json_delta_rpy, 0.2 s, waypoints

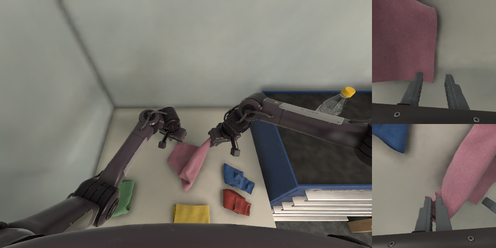R 497 -127 908, 13 23 -96, -23 95 19, 5. L 545 51 851, 12 -5 -99, 45 90 0, 34. Base. Head 0 54. Camera 129 -1 1571, 58 0 -82, 0 -100 0

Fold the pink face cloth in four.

{"right": {"position": {"x": 0.2, "y": -9.5, "z": -8.6}, "rotation": {"roll": 5.7, "pitch": 1.4, "yaw": -0.3}, "grip": 0.06}, "left": {"position": {"x": 10.5, "y": -35.5, "z": -7.8}, "rotation": {"roll": 0.1, "pitch": -0.4, "yaw": 1.0}}, "base": {"forward": 0.2, "left": -0.1, "turn_left": 0.0}, "head": {"pan": 0.4, "tilt": -0.1}}
